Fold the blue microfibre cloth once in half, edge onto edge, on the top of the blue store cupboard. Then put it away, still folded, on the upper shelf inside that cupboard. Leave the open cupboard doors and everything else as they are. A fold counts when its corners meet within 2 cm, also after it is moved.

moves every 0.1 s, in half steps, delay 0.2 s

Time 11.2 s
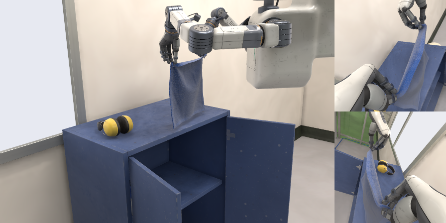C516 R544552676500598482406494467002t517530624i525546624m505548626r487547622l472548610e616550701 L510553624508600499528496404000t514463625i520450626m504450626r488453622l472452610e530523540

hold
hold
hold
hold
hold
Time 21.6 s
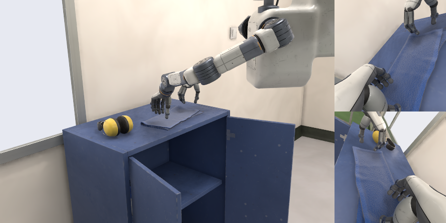C516 R529614692493599493404491474048t515515624i521578625m504578625r487578621l473581610e620552698 L497616639497600509538510408048t515485625i521421625m504422625r487421622l473419610e536552555

R500482500 L501482502
R500486500 L500486500
R500490500 L500490500
R500494500 L500494500
hold
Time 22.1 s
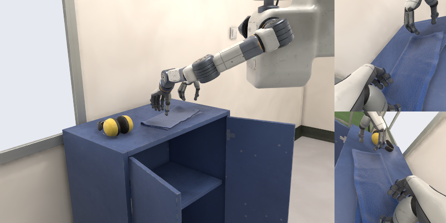C516 R529610692493599493404491473048t515515624i521578625m504578625r487578621l473581610e621551698 L496612639497600509538510408048t515485625i521421625m504422625r487421622l473419610e535550554

hold
hold
R496502502500508500500t500491500i500509500m500509500r500509500l500509500
R490504502502518499500
R486506502501528497500
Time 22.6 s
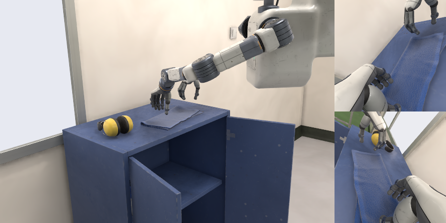C516 R529609692493600493403491476051t515514624i521580625m504580625r487580621l472583610e621551698 L496611639497600509538510408048t515485625i521421625m504422625r487421622l473419610e535550554

R486508502501532497500
R484508504501534497500
R483508505501534497500
R482508503501536497500
R482508503502536499500
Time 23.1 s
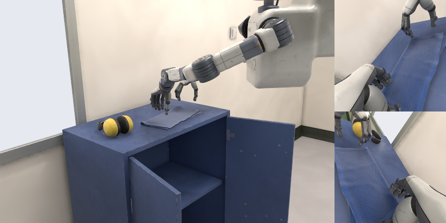C516 R525612693494600497400494505066t515506624i521587625m504587625r487587621l473588610e619558694 L496611639497600509538510408048t515485625i521421625m504422625r487421622l473419610e535550554

R482508503502536499500
R483510505503534497500e477538475
R483514505500534496500e473534477
R483516505501534497500e471536473
R483516505501534497500
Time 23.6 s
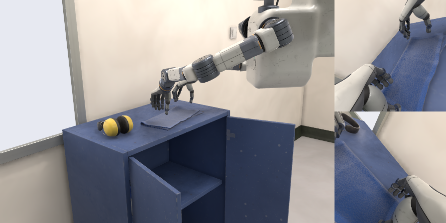C516 R521614694495600500406495534066t515506624i521587625m504587625r487587621l473588610e615567688 L496611639497600509538510408048t515485625i521421625m504422625r487421622l473419610e535550554

R483516505501534497500
R483518505501534497500
R484516502501532497500
R488512503499524498500
R492508501499516498500
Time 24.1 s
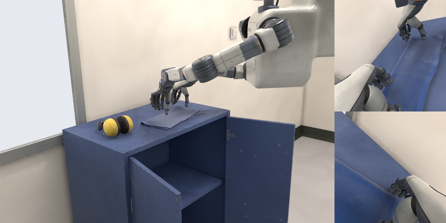C516 R516618696497600501422497562066t515506624i521587625m504587625r487587621l473588610e607577680 L496611639497600509538510408048t515485625i521421625m504422625r487421622l473419610e535550554

hold
hold
hold
R500508500
R500516500
R504518498
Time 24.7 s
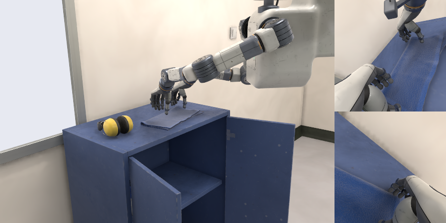C516 R515620696499600501428498570066t515506624i521587625m504587625r487587621l473588610e602580677 L496611639497600509538510408048t515485625i521421625m504422625r487421622l473419610e535550554

R505514496
R506510493
R508510492
R508510492
R506510493
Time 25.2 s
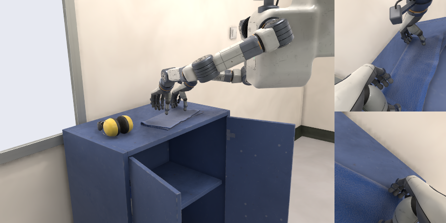C516 R516624695499600501428498570066t515506624i521587625m504587625r487587621l473588610e604580675 L496611639497600509538510408048t515485625i521421625m504422625r487421622l473419610e535550554

R503510497
R502512499
R502508499
hold
hold
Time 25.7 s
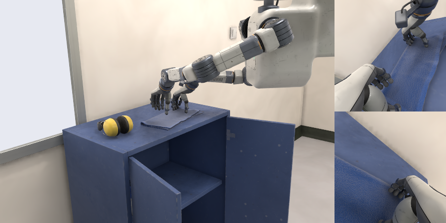C516 R517627694499600501428498570066t515506624i521587625m504587625r487587621l473588610e605581674 L496611639497600509538510408048t515485625i521421625m504422625r487421622l473419610e535550554

hold
R502488499t500506500i500494500m501495500r500495500l500498500
R504472500500500500500l500498500 L501502502
R518468501503496503500t500506500i500494500m500495500r500495500l499499499 L501508502
R537474500507490506500t500505500i500495500m500495500r500495500l499502499 L502516504501500502500
R555482497509484511500t500505500i500497500m500499500r500494500l499498498 L502524504
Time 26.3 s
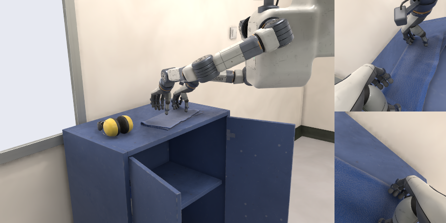C516 R518624694499600501428498570058t515510624i521583625m504584625r487584621l474584611e605580674 L496611639497600509538510408048t515485625i521421625m504422625r487421622l473419610e535550554

R566490496510482513500t501517498i500491500m500496500r500494500l499495498e596460501 L502530506503500503500
R564502497508482514500t500504500i500498500m500499500r500499500l499498498e591458495 L502532506
R556514498507484512500t499497500i500501500m500498500r500502500 L502530504503500503500
R548518500506486508500 L502526504
R539516499505488507500 L502520504503500501500
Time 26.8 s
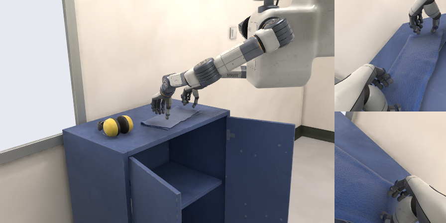C516 R531620693488599508420486559038t516524623i521574625m504579625r487577621l472578609e625573675 L497618640496599511538512408048t515485625i521421625m504422625r487421622l473419610e537554556

R522510500 L501512502
R508504499501498502500
L500500500
hold
hold
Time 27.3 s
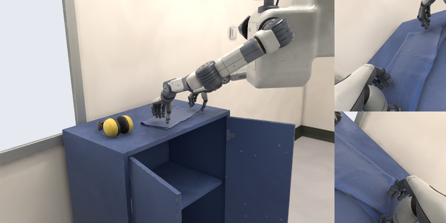C516 R539623693482598511416479551048t515516624i521578625m504578625r487579621l472580609e635567671 L497623641495599513537514408048t515485625i521421625m504422625r487421622l473419610e539556557

R502508504 L500508500
R503516507 L500518500
R502520506 L500522500
R501518502 L500520500
R500512500 L500512500
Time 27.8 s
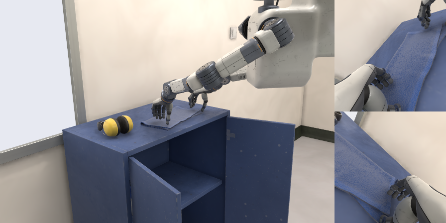C516 R539625694482598511416479551048t515516624i521578625m504578625r487579621l472580609e635567671 L497624641495599513537514408048t515485625i521421625m504422625r487421622l473419610e539557558

hold
Rt501499501 L498502501
hold
Rt502499501
hold
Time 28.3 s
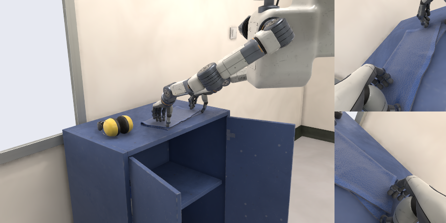C516 R539626694482598511416479551047t514516624i521578625m504578625r487579621l472580609e635568671 L497627641495599513537514408048t515484625i521421625m504422625r487421622l473419610e540558559

L497502499t501501500
Rt502498500 L497502497
L494502496
L494502496
Rt502497501 L496502495
Lt498501500
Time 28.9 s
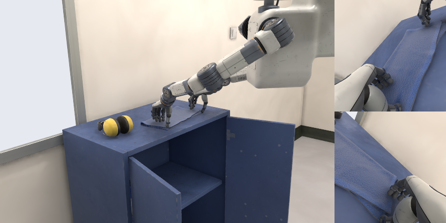C516 R539626694482598511416479551047t515516624i521578625m504578625r487579621l472580609e635568671 L497627640495599513537514408048t517484624i521421625m504422625r487421622l473419610e540558559

hold
R500508500t502497501
Lt498502500
Lt497502500
hold
L497502497
Rt503496500 L493502494t498503500
L492502492
L495502493
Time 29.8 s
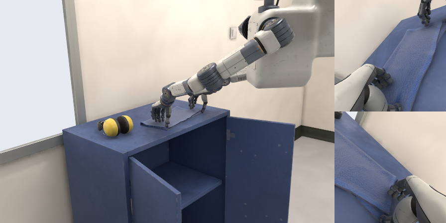C516 R539626694482598511416479551047t515516625i521578625m504578625r487579621l472580609e635568671 L496627639495599513537514408048t515484624i521421625m504422625r487421622l473419610e540558559

hold
Lt497503500
hold
hold
R500496500500500500500 L498488501e491488493
R498484501499496498500t502496500 L498474501
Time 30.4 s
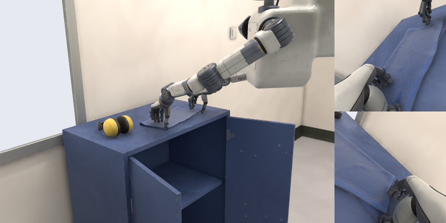C516 R539626694482598511416479551048t515515624i521578625m504578625r487579621l472580609e635568671 L495627638495599513537514408048t515484624i521421625m504422625r487421622l473419610e540558558

R493476503499490498500t500497500 L498464501498500501500t499502500
R487472501498482496500t498501500 L503462501497500499500t502499500
R483470501498476494500t498503500 L503458501497500499500t502498500
R481470501498476494500 L500458500497500499500
R483474501498480494500 L498464501497500499500
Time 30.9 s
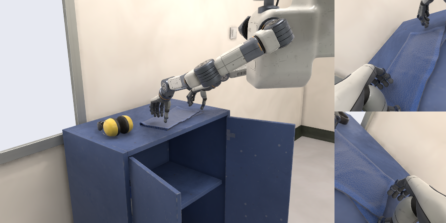C516 R537621694484598508411482542051t516513625i521578625m504578625r487579621l472580609e634563678 L495619638495599511538512408050t514486624i521421625m504422625r487421622l473419610e537554555

R489482500498486496500 L500474500
R496492500499492498500 L500486500
hold
hold
R507518491498508494500t500505500i500496500m500495500r500495500l500496500
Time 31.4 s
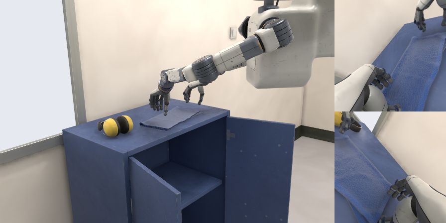C516 R534616694487599504406486530049t515515625i521578625m504578625r487579621l472580609e630554691 L495612638496599510538511408049t514485624i521421625m504422625r487421622l473419610e535550553

R516534480495514489500t500508499m500498500
R516538480495514489500t500504500m500496500
R511534485497510493500t500510499i500495500
R507532491498506496500t500499500i500501500m500501500
R503530497i500501500m500499500
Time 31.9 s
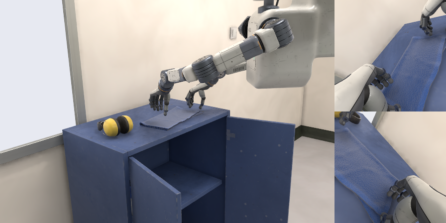C516 R537622691493600503408493538039t515520624i521574625m504575625r487574621l472577609e629559688 L495612638496599510538511408049t514485624i521421625m504422625r487421622l473419610e535550553

R500516500i500501500
R500506500m500499500
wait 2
R498502501t500504500i500496500m500496500r500495500l500494500
R494502502e492496508
R493502503i500496500m500496500r500495500l501494500
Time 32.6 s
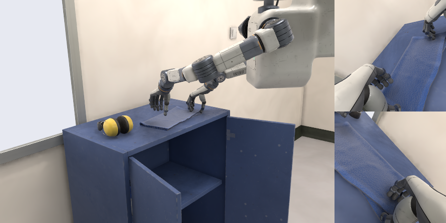C516 R538627690494600502408494540038t515521624i521573625m504574625r487574621l472576609e629562685 L495612638496599510538511408049t514485624i521421625m504422625r487421622l473419610e535550553

R493502505t500503500i500496500m500496500r500495500l501495500
R495502504t500503500i500496500m500496500r500495500l500495500
R493502503i500496500m500496500r500495500l500495500
R493502503t500503500i500496500m500496500r500495500l500495500
R493502505t500504500i500496500r500495500l500495500
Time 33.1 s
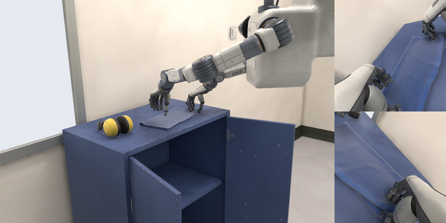C516 R536627691494600502408494540025t515526624i521565625m504566624r487565621l472566609e627562686 L495612638496599510538511408049t514485624i521421625m504422625r487421622l473419610e535550553

R493502505i500497500m500497501r500495500l500495500
R493500503t499504500i500497500m500497501r500495500l500495500
R493500503t499504500i500497501m500497501r500495500l500495500
R493502503t500505500i500497500m500496500r500495500l500495500
Rt500505500i500496500m500496500r500495500l500495500
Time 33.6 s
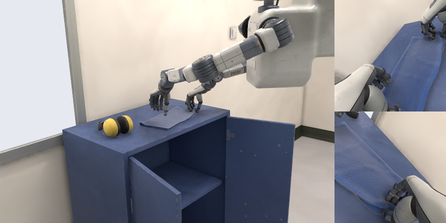C516 R534627692494600502408494540015t515530624i521559625m504560625r487557622l472558609e625562687 L495612638496599510538511408049t514485624i521421625m504422625r487421622l473419610e535550553

Rt500505500i500495500m500496500r500495500l500495500
R500500500t500505500m500496500r500495500l500495500
Rt500506500i500495500m500496500r500495500l501495500
Rt500507499i500494499m500495500r500496500
Rt500508499i500493499m500495500
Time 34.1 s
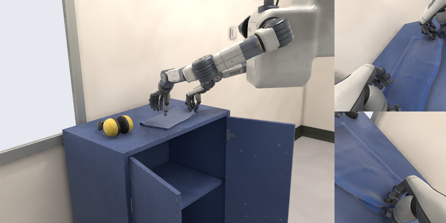C516 R533626692494600502408494540007t515534625i521555626m504556625r487550622l472551609e625562687 L495612638496599510538511408049t514485624i521421625m504422625r487421622l473419610e535550553

Rt500503499i500493498m500494499
Ri500498499m500493499
R503504501t500514496i499493498m500495498
Rt501524492i499489496m500494497
Rt502530489i498485494m501493495
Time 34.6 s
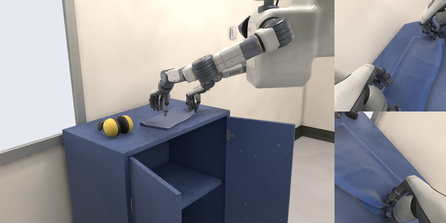C516 R533626692494600502408494540004t515533626i521552626m504552627r487547622l473549609e625562688 L495612638496599510538511408049t514485624i521421625m504422625r487421622l473419610e535550553

R504504500t501521492i499492496m500498497r500505501l498505501
R506506500t500503497i500509501m500511499r499516501l498511501
R508504499t500487499i502519500m500519501r498524500l499523501
R507504497t500482500i501520499m500515500r500517500l501522500
R507504497t500480500i500518498m500516500r502508499
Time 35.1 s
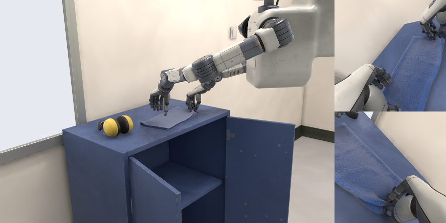C516 R534627692494600502408494540005t515537624i521556626m504558625r487557623l471556610e625562687 L495612638496599510538511408049t514485624i521421625m504422625r487421622l473419610e535550553

R507502497t500490500i500513498m500513499r502506499l501507499
R506502498t500494500i500509499m500511500
R506502498i500506500
R507502497t500504500i500502501m500502501r500499500l500499499
R507502497t501511499i500496501m500497500r500499500
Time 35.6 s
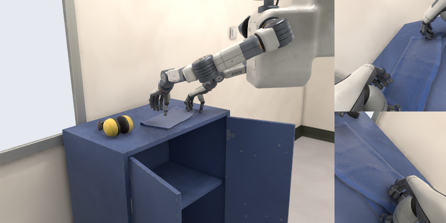C516 R536627691494600502408494540046t515518624i521579624m504579624r488574621l472576610e627562686 L495612638496599510538511408049t514485624i521421625m504422625r487421622l473419610e535550553

R507502497t501519497i500490500m500493500
R506500498t502524494i500486499m500491499
R504500498t501515496i500490499r500499500l500499500
Rt500504500i500495500m500496500r500496500l500496500
R500500500498500496500t499495502i500499500r500495500l500495500
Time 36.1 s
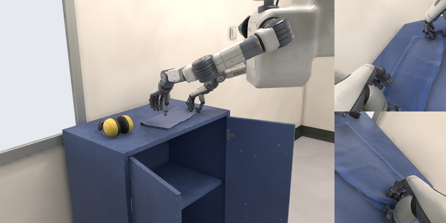C516 R538627690494600502408494540016t516540620i521569624m504572624r488573621l472575609e629562685 L495612638496599510538511408049t514485624i521421625m504422625r487421622l473419610e535550553

R500498500496500491500t499493503i500501501r500495500l500495500
Rt499494502r500496500l500496500
R498500501498500496500t499495502i500502501
Rt500496501
Rt500497501m500499501
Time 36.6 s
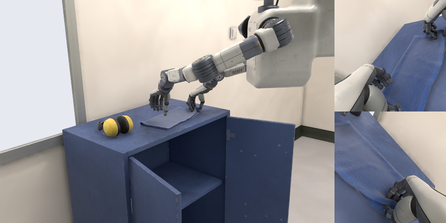C516 R538627690498600501408498540019t515535623i521568625m504570624r488566621l472568609e627561687 L495612638496599510538511408049t514485624i521421625m504422625r487421622l473419610e535550553

Rr500499500l501499500
Rt500498501
R500502500499500498500i500501500
R499500503497500493500t500498500r500501500l500501500
R497500503494500485500t500496500i500499500m500499500r500503500l500503500
R497500503493500483500t500495500r500504500
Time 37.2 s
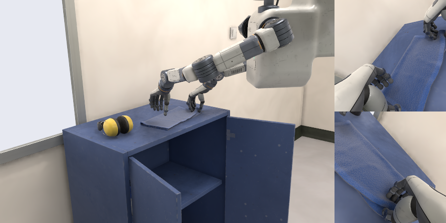C516 R538626690500600500408500540024t515530624i521569625m504569625r488565621l473567609e626560688 L495612638496599510538511408049t514485624i521421625m504422625r487421622l473419610e535550553

R498500501495500487500l500503500
R500500500497500493500
hold
Rm500499500
hold
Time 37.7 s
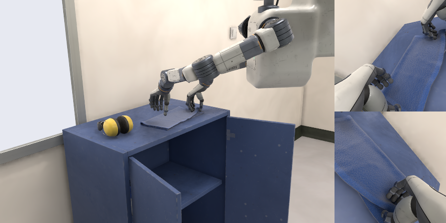C516 R537626690510599495409511539027t515525624i521568625m504568625r488569621l473571609e621558694 L495612638496599510538511408049t514485624i521421625m504422625r487421622l473419610e535550553

Rt500505500i500495500m500495500r500496500l500495500
R500502500502500504500
R498502501502500506500i500495500m500495500r500496500
R496502502503500507500t500504500i500495500m500495500r500496500l500496500
R496504502502500506500t500504500i500495500m500495500r500496500l500496500
R494504502502500504500t500504500i500495500m500496500r500496500l500496500
R494502502t500504500i500495500m500495500r500495500l500496500
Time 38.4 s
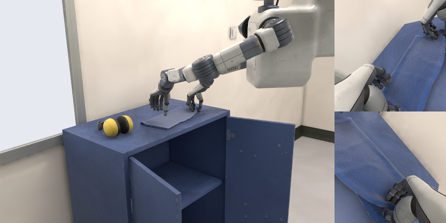C516 R537626691507600497408507539016t515531624i521561625m504562625r488564621l472565609e622559692 L495612638496599510538511408049t514485624i521421625m504422625r487421622l473419610e535550553

R494502502t500504500i500495500m500496500r500496500l500496500
R494502502t500504500i500495500m500496500r500495500l500496500
R494502502t500505500i500495500m500496500r500495500l500496500
R494500502t500506499i500494499m500496500r500495500l500496500
Rt500503499i500494498m500496500r500495500l500496500
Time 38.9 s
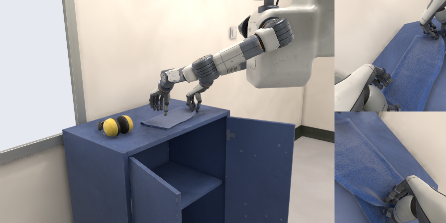C516 R535626691505600498408505540005t515534625i521554626m504554625r488556622l472558609e621560692 L495612638496599510538511408049t514485624i521421625m504422625r487421622l473419610e535550553

Ri500494498m500495500r500495500l500495500
Ri500498500m500495500r500495500l500495500
R500500500t500508498i499498499m500499499r500496500l501495500
Rt501519495i499493498m500497498
Rt502527490i498488495m501495496
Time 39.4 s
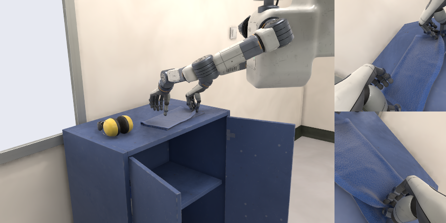C516 R535626692505600498408505540003t516532625i522551626m504550626r488549622l472552609e621560692 L495612638496599510538511408049t514485624i521421625m504422625r487421622l473419610e535550553

Rt502529489i498486494m501493497
Rt502528488i498485493
Rm500493497
hold
Ri503484494
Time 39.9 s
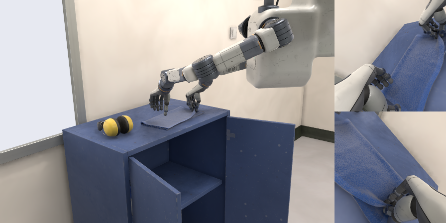C516 R535626692505600498408505539000t514537625i517552626m504550625r488547622l473549609e621560692 L495612638496599510538511408049t514485624i521421625m504422625r487421622l473419610e535550553

R500500500
R500488500502500506500
R499474498505500511500
R498466494505500511500
R500466494504500509500
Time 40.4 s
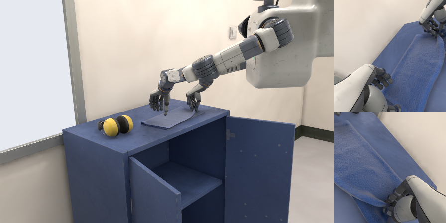C516 R535623691501600500408501540000t515537625i519552626m503550626r488547622l473549609e623559691 L495612638496599510538511408049t514485624i521421625m504422625r487421622l473419610e535550553

R500468496504500509500
R500470496503500507500
R500478496502500506500t503527489
hold
hold
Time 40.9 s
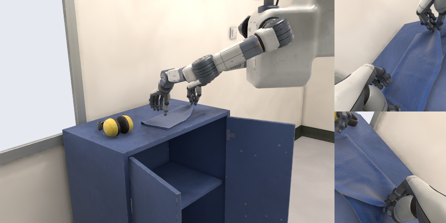C516 R534616690494600503408493539000t515537625i519552626m503550626r488547622l473549609e627559689 L495612638496599510538511408049t514485624i521421625m504422625r487421622l473419610e535550553

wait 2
R501500497
R505498496e503494503
R508498494
R507498495
R505498496
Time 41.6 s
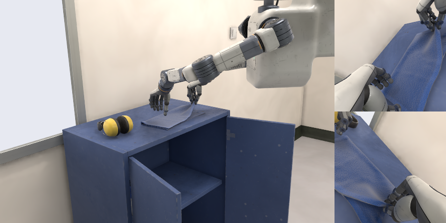C516 R535615690493600503408493539000t515537625i519553626m503550626r488547622l473549609e628558689 L495612638496599510538511408049t514485624i521421625m504422625r487421622l473419610e535550553

hold
hold
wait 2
R503500503
R504500505
R507502506
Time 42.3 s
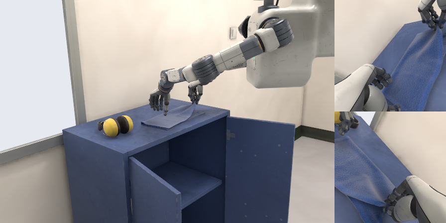C516 R536615689493600503408493539000t515537625i519553626m503550626r488547622l473549609e629558689 L495612638496599510538511408049t514485624i521421625m504422625r487421622l473419610e535550553

R507502506
R504500505
hold
hold
hold
